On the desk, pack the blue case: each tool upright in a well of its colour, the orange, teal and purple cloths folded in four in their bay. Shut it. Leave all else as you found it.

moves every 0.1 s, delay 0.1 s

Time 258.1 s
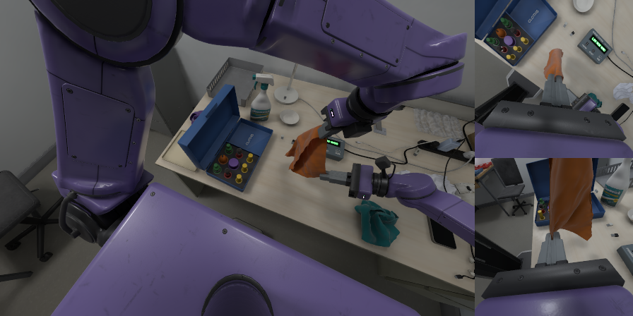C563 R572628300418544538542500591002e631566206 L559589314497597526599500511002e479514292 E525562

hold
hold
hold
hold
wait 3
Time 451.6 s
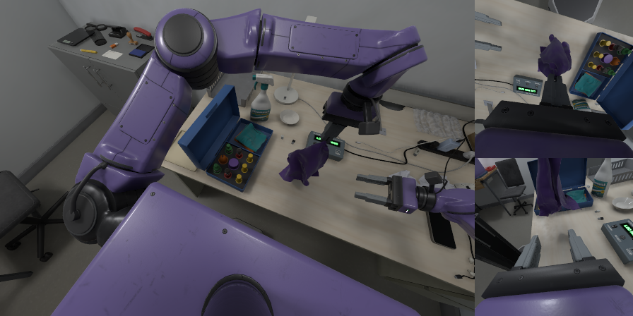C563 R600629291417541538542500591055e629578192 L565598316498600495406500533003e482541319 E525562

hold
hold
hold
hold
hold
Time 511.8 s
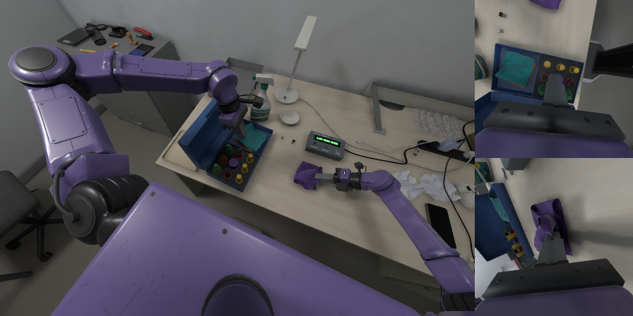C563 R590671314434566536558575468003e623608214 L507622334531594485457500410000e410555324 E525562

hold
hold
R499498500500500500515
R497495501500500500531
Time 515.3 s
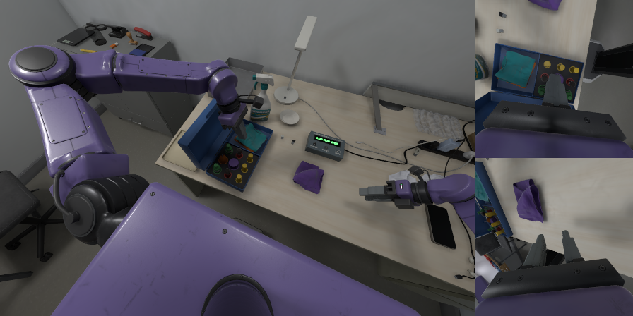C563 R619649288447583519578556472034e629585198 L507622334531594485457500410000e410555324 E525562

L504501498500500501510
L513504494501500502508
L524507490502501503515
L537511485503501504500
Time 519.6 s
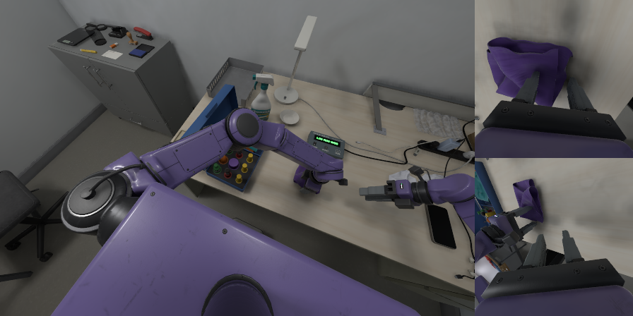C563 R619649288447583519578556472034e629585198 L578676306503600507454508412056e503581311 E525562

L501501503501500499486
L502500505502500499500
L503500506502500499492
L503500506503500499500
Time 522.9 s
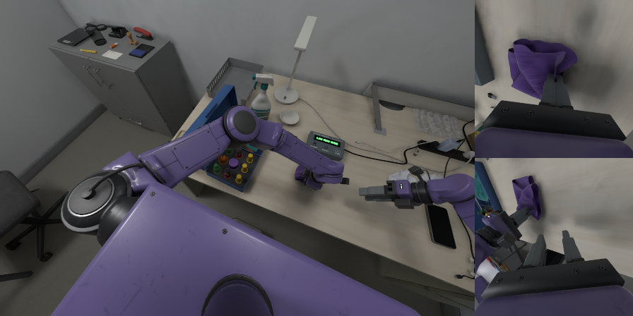C563 R619649288447583519578556472034e629585198 L581673312511597521455524414004e501581312 E525562

L502479503493500503500
L501480503493500504500
L501483503494500503500
L501486502495500502500
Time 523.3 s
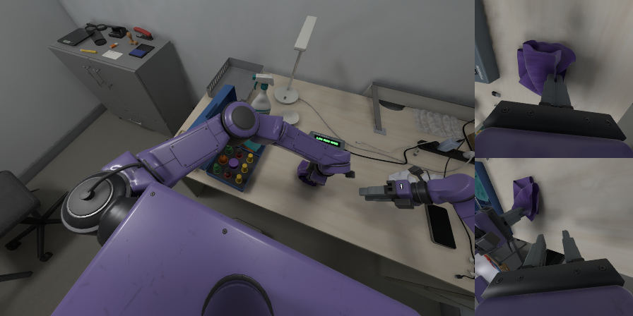C563 R619649288447583519578556472034e629585198 L582666313507599514454515412004e501579313 E525562

L500491502497500502500
L500495501
hold
L500499500
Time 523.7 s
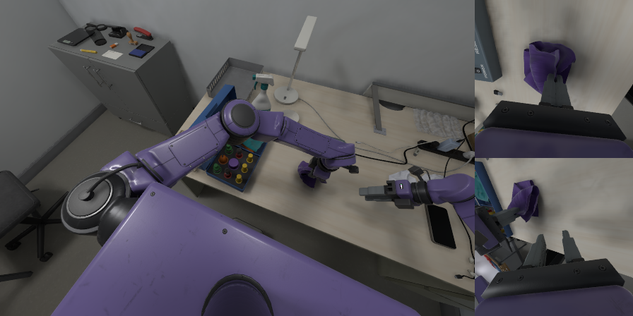C563 R619649288447583519578556472034e629585198 L582662314505599510454511412004e501578313 E525562

hold
hold
hold
L500501500501500499500
L499505499503500498500
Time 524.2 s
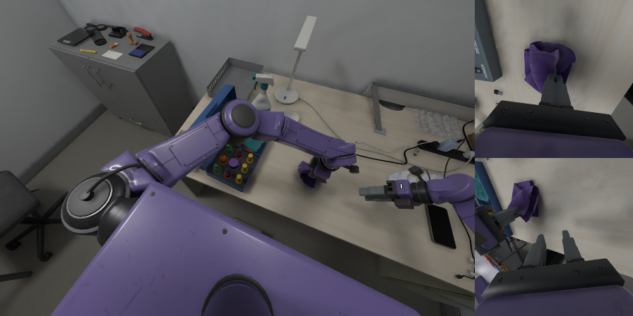C563 R619649288447583519578556472034e629585198 L582662314505599510454511412004e501577313 E525562

L499509498505500497500
L498513497508500496500
L498516496510500495500
L497519495512500494500
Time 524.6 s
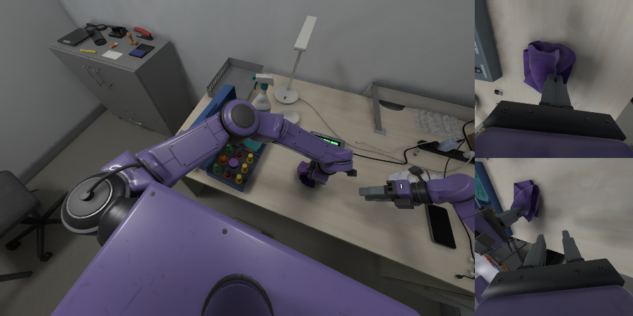C563 R619649288447583519578556472034e629585198 L582665313508598516454518413004e501578313 E525562

L497519495512500493500
L497517496511500493500
L498514497510500494500e500507499
L499509498e501509499
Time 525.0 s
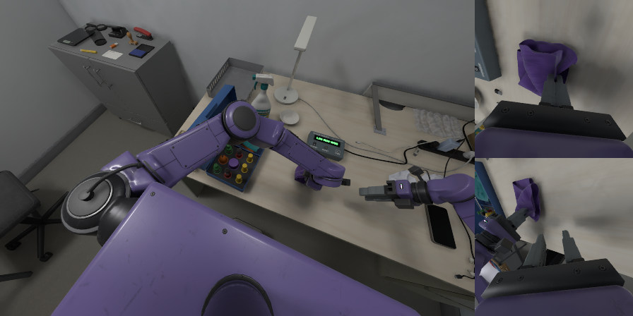C563 R619649288447583519578556472034e629585198 L581671312515595528456532416004e501578313 E525562

L499506498504500498500e499508500
Le500504500
hold
hold
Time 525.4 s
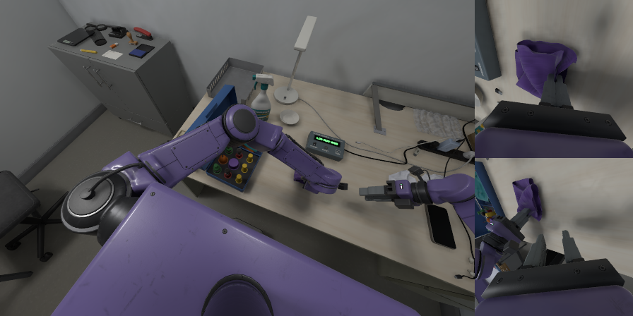C563 R619649288447583519578556472034e629585198 L581673311517593533457537418004e501580313 E525562

hold
L500499500500500500513
L500498500500500500524
hold
L499498500
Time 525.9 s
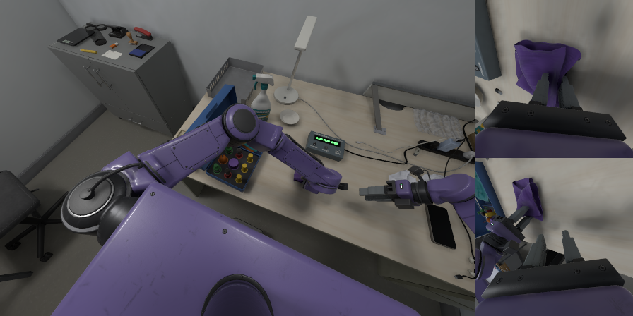C563 R619649288447583519578556472034e629585198 L581673311517593533457537418028e501580313 E525562

L499498500
hold
hold
hold
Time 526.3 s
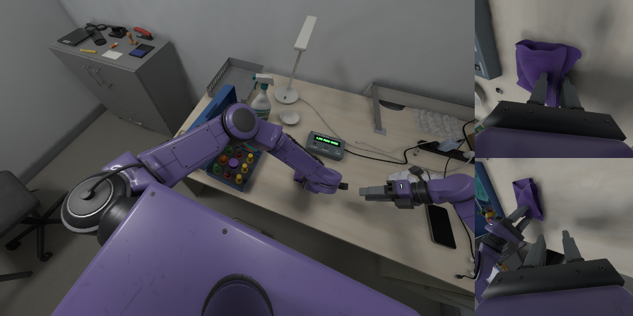C563 R619649288447583519578556472034e629585198 L580672311517593533457537418028e501580313 E525562

hold
L499498499
L498495497
L496491494
L495486491
L494483488500499500500
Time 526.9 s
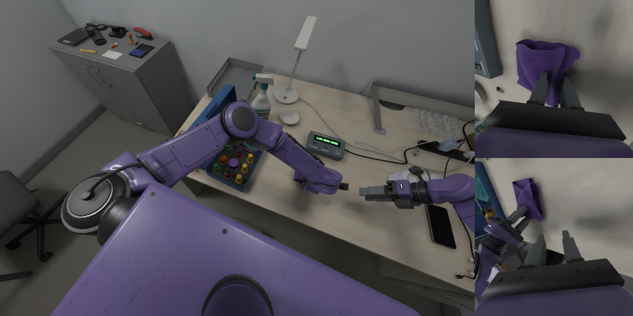C563 R619649288447583519578556472034e629585198 L580671310517593533457537418028e500579314 E525562

L494482489498497501500
L493482491496494501504
L494484495493489502500
L495485499490485502503
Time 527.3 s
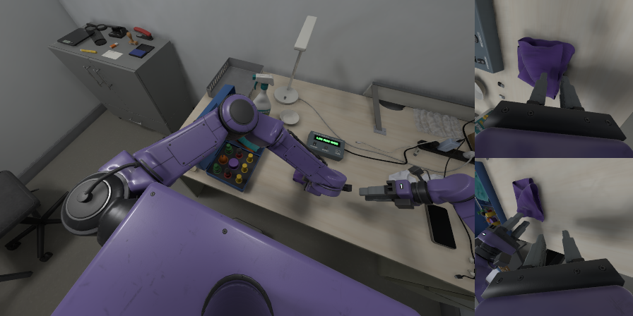C563 R619649288447583519578556472034e629585198 L578665307516593532459536416031e500574315 E525562

L496487502488482502500
L497487503487481502500
L497488503487481503500
L498487503486481503505
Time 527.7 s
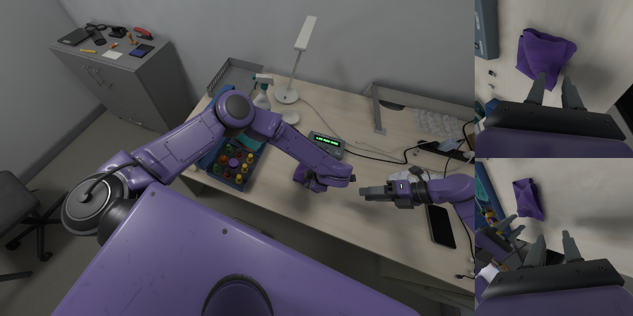C563 R619649288447583519578556472034e629585198 L577661307509597523475524406034e498574317 E525562

L498487503486480503500
L498487503487480502500
L498489504489479502500
L498491505491479501503
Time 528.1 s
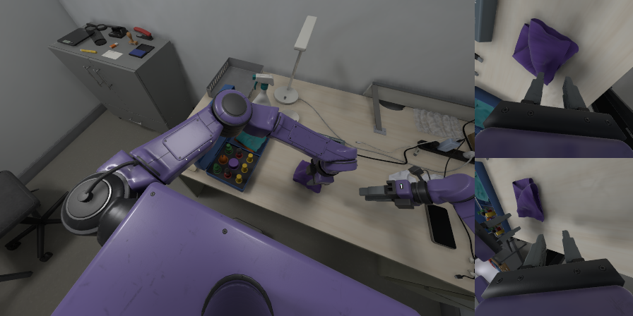C563 R619649288447583519578556472034e629585198 L576657308502600509496509400039e496575318 E525562

L497493507494478501500
L498495508496477500500
L498497509498476500500
L498498510499476500503
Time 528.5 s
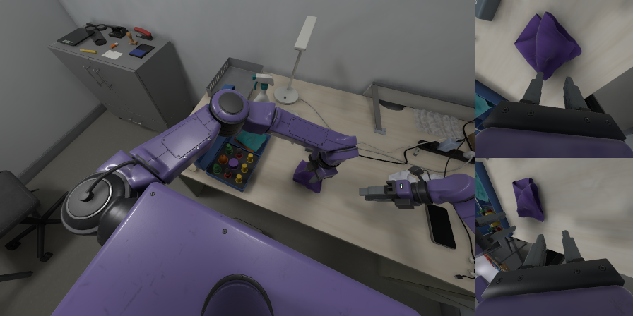C563 R619649288447583519578556472034e629585198 L575654310500600501521501402042e495576319 E525562

L498499510500476500500
L498499510500476500500
L498499509500476500500
L498499509500476500503
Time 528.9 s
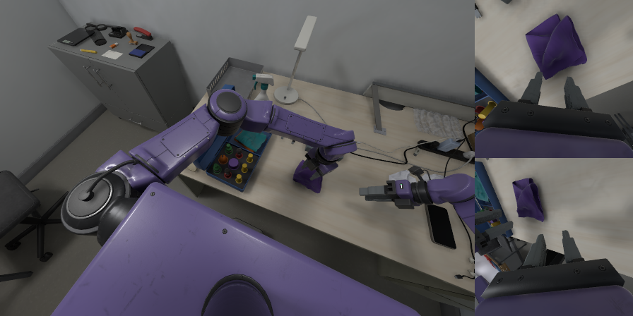C563 R619649288447583519578556472034e629585198 L575654313500600500546500411045e494576320 E525562

L497499510500476500500
L497499510500476500500
L498499510500476500500
L498499510500477500500
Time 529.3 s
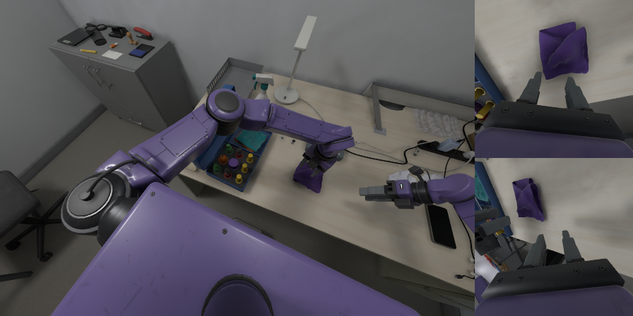C563 R619649288447583519578556472034e629585198 L574653316500600500569500427048e493577321 E525562

L498499509500480500500
L498499507500483500503
L499499504500489500500
L499499502500493500500
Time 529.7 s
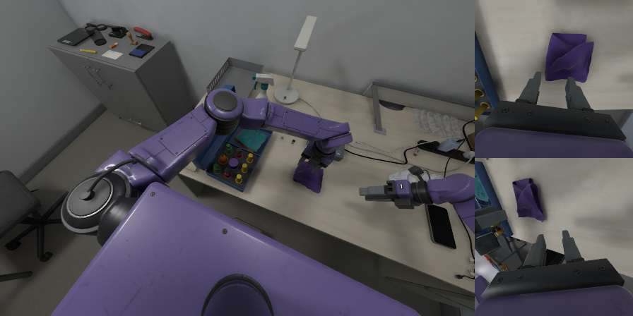C563 R619649288447583519578556472034e629585198 L573653319500600500584500446051e492577322 E525562

hold
hold
L500500500
hold
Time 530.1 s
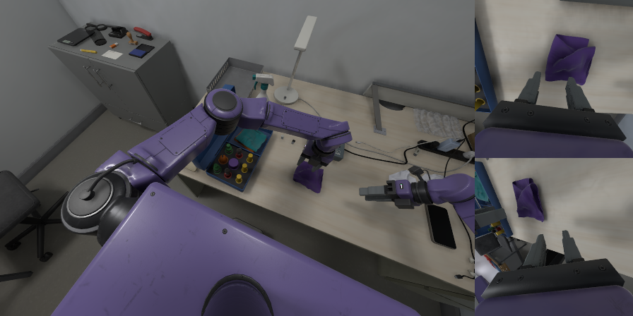C563 R619649288447583519578556472034e629585198 L573653320500600500587500451051e492577322 E525562

hold
L500501500
L500504501
L499511504499502498500
L499520507498503497500
L498529510497504496500
L497536511497503496500
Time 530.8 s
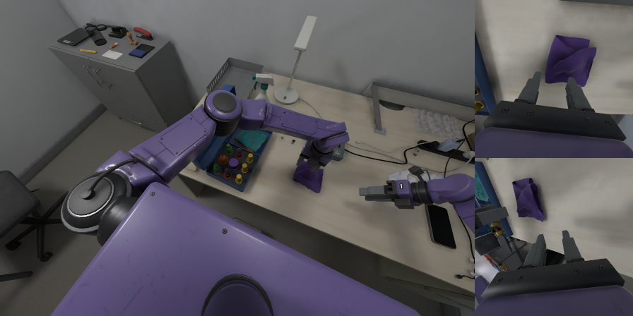C563 R619649288447583519578556472034e629585198 L573656321502600499586498449051e491579322 E525562

L498538509498503496500
L499536506
L499531503
L500526501
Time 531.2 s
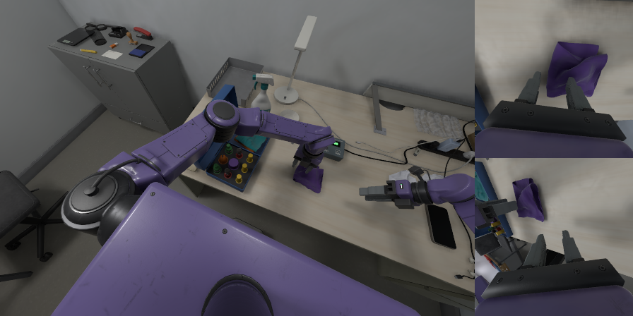C563 R619649288447583519578556472034e629585198 L573667323505600496584493447051e490587322 E525562

L499520500
L500514500500500499500
L500508500
L500504500
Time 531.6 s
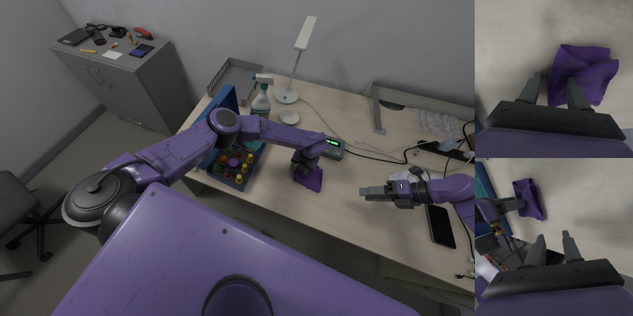C563 R619649288447583519578556472034e629585198 L572675324506600496584493446051e491591320 E525562

L500502500
hold
hold
hold
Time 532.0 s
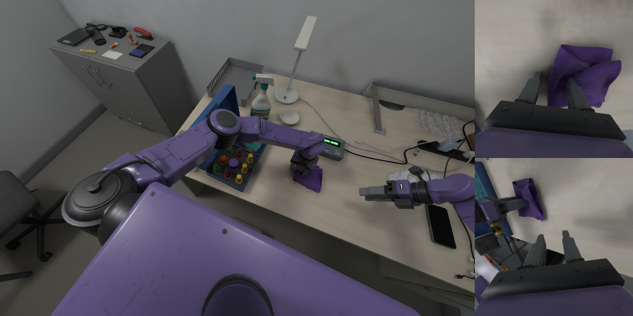C563 R619649288447583519578556472034e629585198 L573676324507600496584492446051e491592320 E525562

L501500499500500500493
L502500499499500499486
L504500498
L504500497499500498493
L504500497499500498500
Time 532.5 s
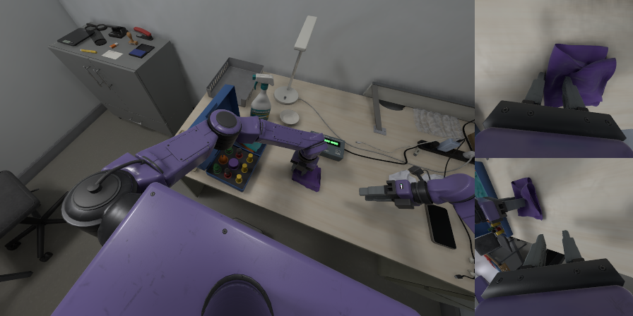C563 R619649288447583519578556472034e629585198 L573676324507600495584491447037e491592319 E525562

L504500497499500498494
L504500497498500497500
L505500497498500496493
L504500498497500496500
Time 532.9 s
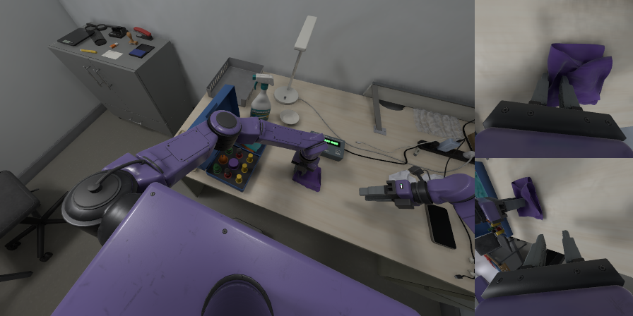C563 R619649288447583519578556472034e629585198 L575676322509599494584489447024e491593319 E525562

L504500498497500496493
L504500498498500497500
L504500497
hold
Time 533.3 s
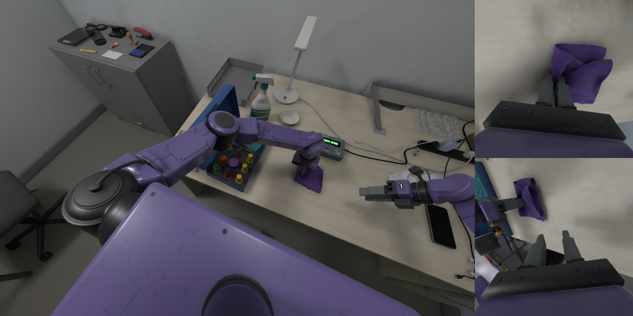C563 R619649288447583519578556472034e629585198 L576676322514599491583484447011e490594320 E525562

L502500498
L501500499500500500497
L500500500500500500495
hold
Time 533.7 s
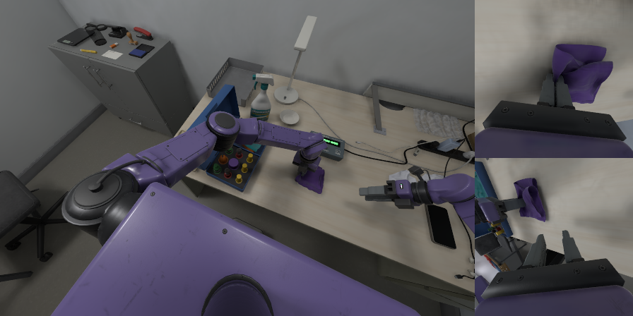C563 R619649288447583519578556472034e629585198 L577676321514599491583483447007e490594320 E525562

hold
hold
hold
L500502500500500500490
hold
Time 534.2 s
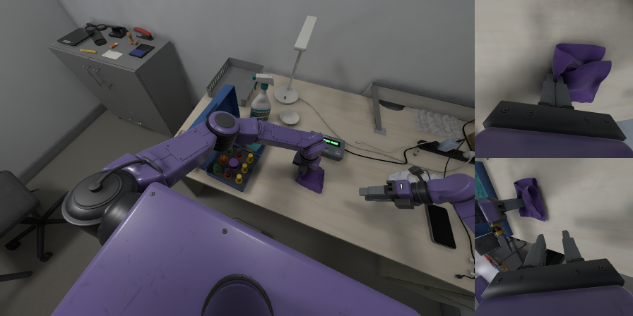C563 R619649288447583519578556472034e629585198 L577675321515598491583482447004e490594320 E525562

hold
L499503501
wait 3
L500501501
L500498500501500502500
L501493500502500503500
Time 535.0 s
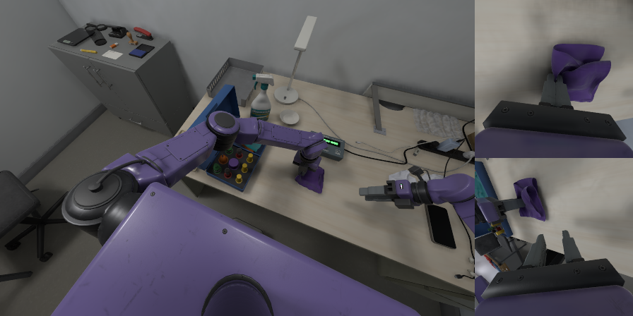C563 R619649288447583519578556472034e629585198 L577675321515598490583482447004e490594320 E525562

L502488499503500505500
L504482498504500506500
L505478497504500507500
L505476497505500507500
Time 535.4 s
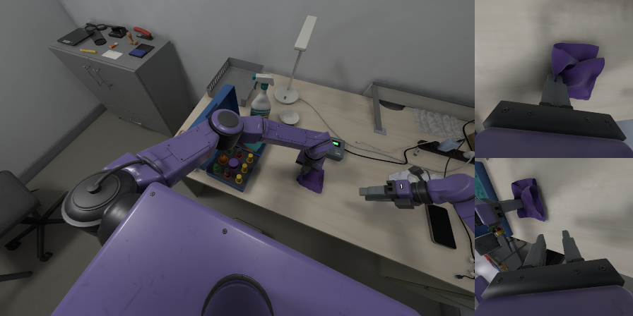C563 R619649288447583519578556472034e629585198 L578671320510599494584488447003e492591319 E525562

L504475497504500507500
L504474498504500506500
L502473499503500505500
L501471499502500504500
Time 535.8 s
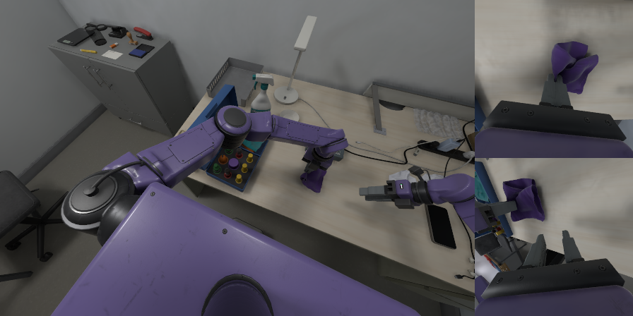C563 R619649288447583519578556472034e629585198 L579663320502600498584497446003e497585316 E525562

L500469500
L499469501
L498469502
L497470504
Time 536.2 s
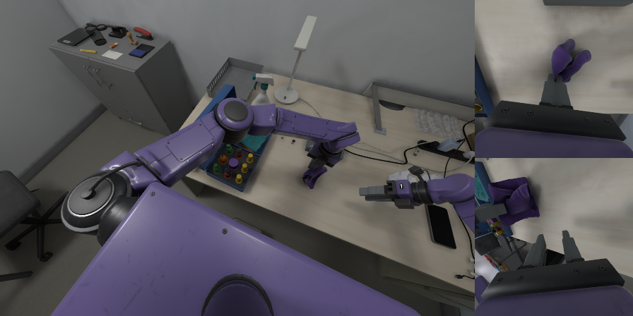C563 R619649288447583519578556472034e629585198 L579653320500600500584500446003e498579316 E525562

L494471506501499500500
L491473508501499499500
L487475510502498499500
L485478511502498499500
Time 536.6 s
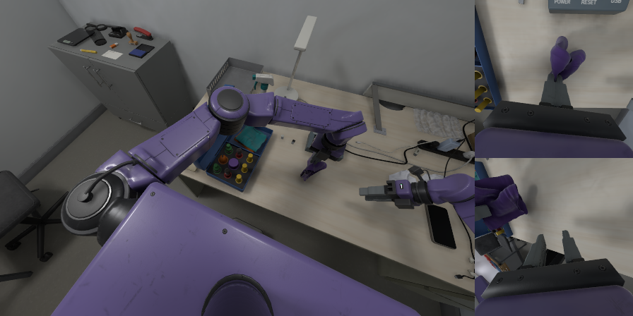C563 R619649288447583519578556472034e629585198 L578644322500600501585500447003e495574319 E525562

L486481511
L488485509501498499500
L492489506
L495494504
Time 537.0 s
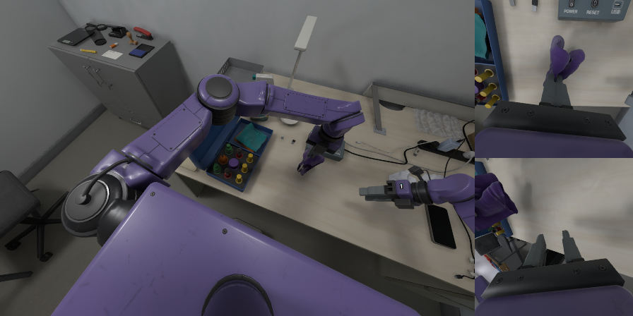C563 R619649288447583519578556472034e629585198 L573638325502600502586500449003e490569323 E525562

hold
hold
hold
hold
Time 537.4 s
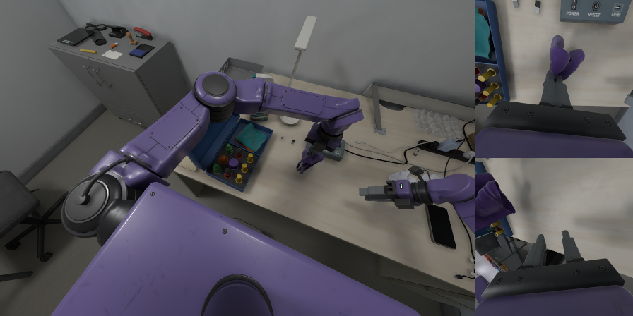C563 R619649288447583519578556472034e629585198 L572637326502600503586500449003e488568324 E525562

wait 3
L499500501
L498500502
L493500508500499499500
L487500514500499498500
L480499522500498497500
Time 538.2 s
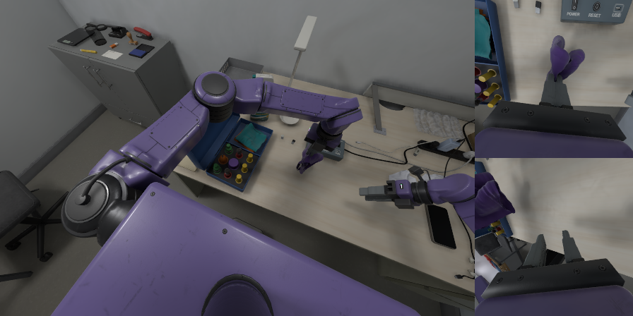C563 R619649288447583519578556472034e629585198 L572637327502600503586500449003e488568325 E525562

L475500527499498496500
L472500531499497496500
L471500532499497495500
L470500533499497495500
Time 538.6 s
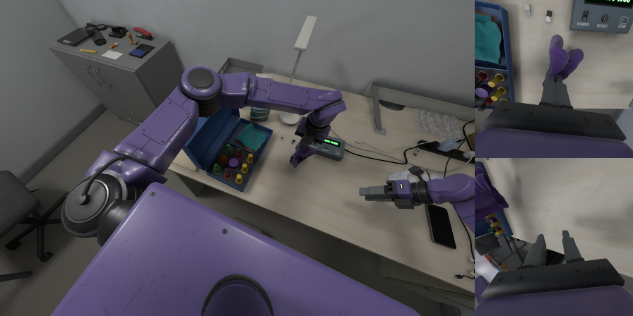C563 R619649288447583519578556472034e629585198 L565637334506600502587496451003e479568330 E525562

L470500532499498495500
L470502529498498495500
L470504526498499495500
L470506522498499495500
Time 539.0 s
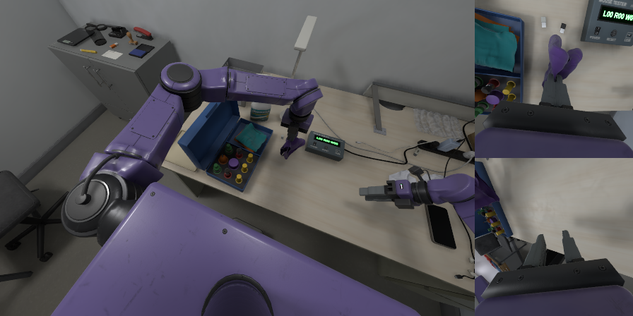C563 R619649288447583519578556472034e629585198 L555637345512599501588490454003e466569334 E525562

L470507520498499495500
L471508518497500495500
L471508518497500496500
L472508517498500496500
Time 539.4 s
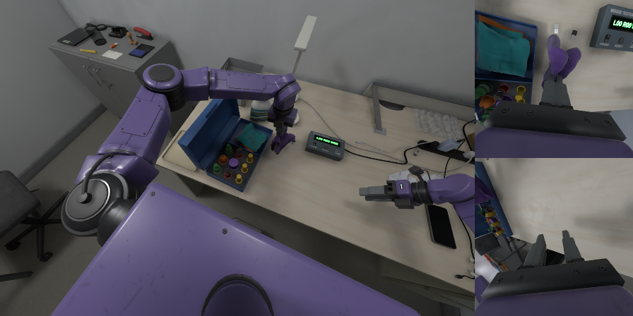C563 R619649288447583519578556472034e629585198 L546639352518598499588484455003e455571337 E525562

L472508516
L473508515499500498500
L473509514
L474510513500500500500
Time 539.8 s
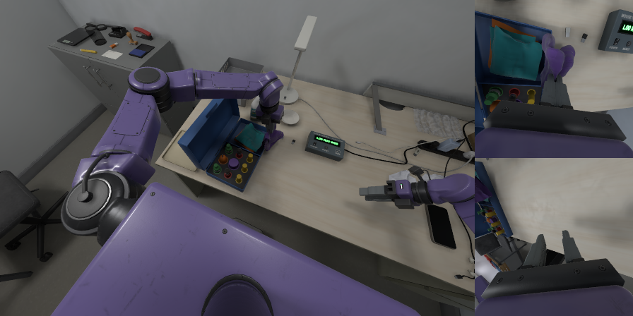C563 R619649288447583519578556472034e629585198 L537642357521598497587480455003e445573337 E525562

L474510513500500501500
L476511512501500502500e484505498
L477512511501500503500e487506498
L480511510502500503500
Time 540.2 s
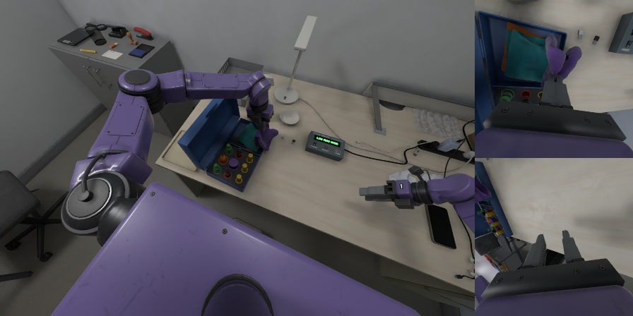C563 R619649288447583519578556472034e629585198 L529645362521598497587480455003e439574337 E525562

L484509508502500503500
L489507506
L494504503
hold
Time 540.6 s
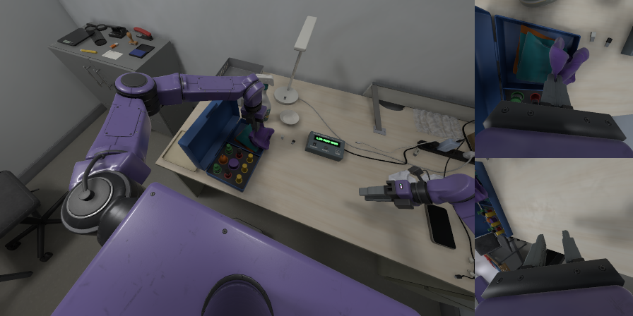C563 R619649288447583519578556472034e629585198 L523648365518598499588484455003e437576336 E525562

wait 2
L499500500
L498501501500500501500
L496503502501500502500
L493505504501500503500
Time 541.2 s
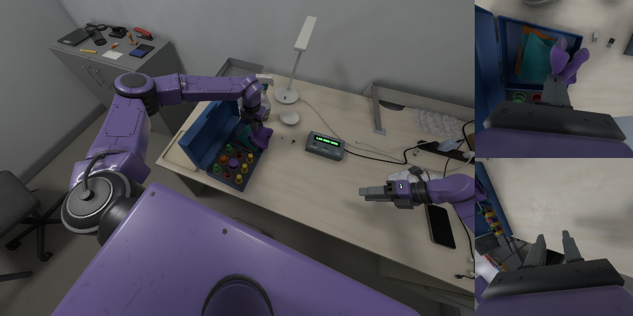C563 R619649288447583519578556472034e629585198 L522649365517599499588484455003e436576336 E525562

L488508506502500504500
L485510508503500505500
L482513509503499506500
L482514509503499506500
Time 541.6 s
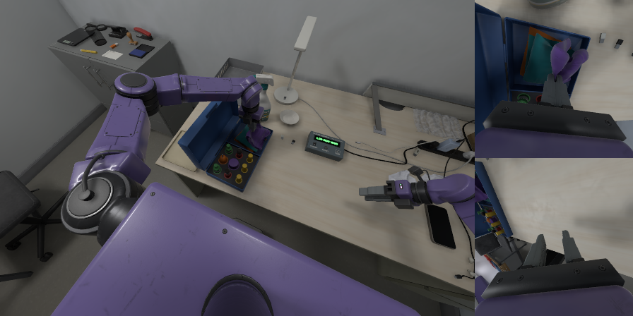C563 R619649288447583519578556472034e629585198 L519651367513599501588489454003e436576336 E525562

L484515508503500506500
L486516507503500506500
L488517506503500506500
L489517505503500506500
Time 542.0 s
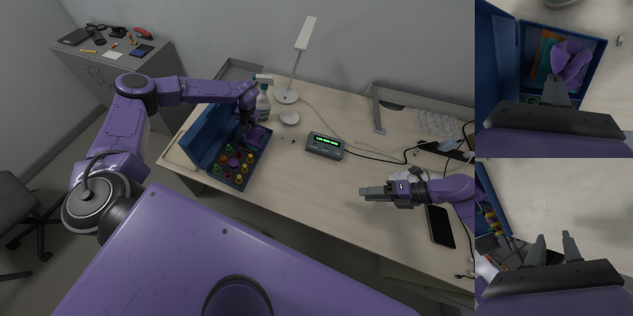C563 R619649288447583519578556472034e629585198 L514656370507600504589496454003e436576336 E525562

L491515504
L493511503502500503500
L495507502
L498504501501500502500
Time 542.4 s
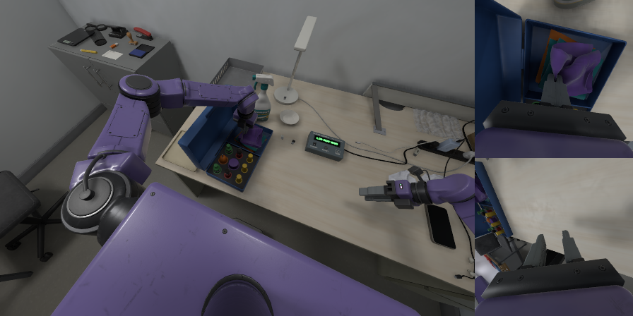C563 R619649288447583519578556472034e629585198 L510661371501600507589502454003e437578336 E525562

hold
hold
hold
hold
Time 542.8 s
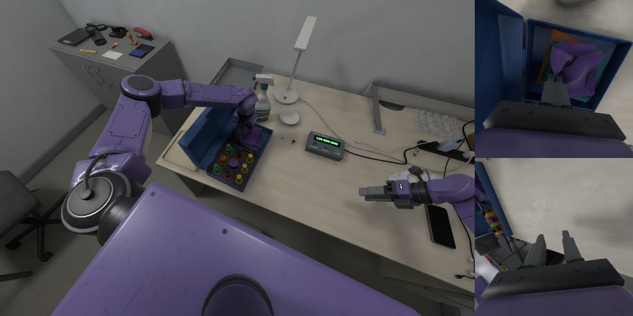C563 R619649288447583519578556472034e629585198 L510662371500600508589504454003e438578336 E525562

L500501500
L500503500
L501506499
L501508499501500501500
L501508499
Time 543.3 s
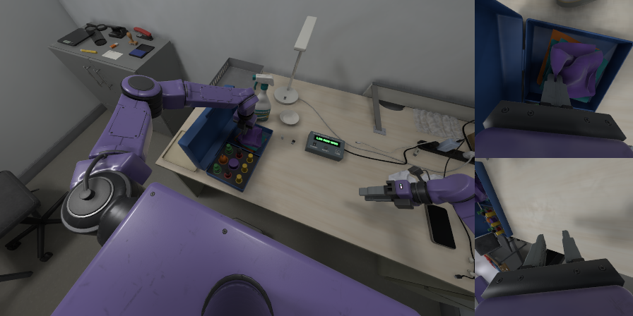C563 R619649288447583519578556472034e629585198 L510663371500600508589504454003e438578336 E525562

L500506500
L500504500
hold
hold
